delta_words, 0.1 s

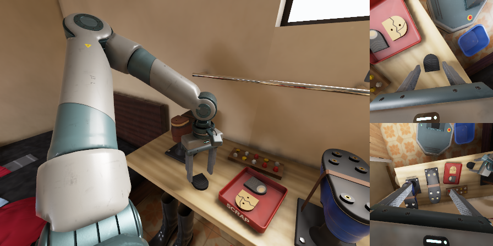R 360 40 209, 0 100 0, -59 0 81, 128. L 54 406 407, -1 100 0, -90 -1 -43, 74. Base. Head 54 26. Camera 1210, 0 44 90, 100 0 0

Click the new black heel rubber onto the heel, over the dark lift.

R near 1 L down 8 near 1 tipaway 0 B500500500
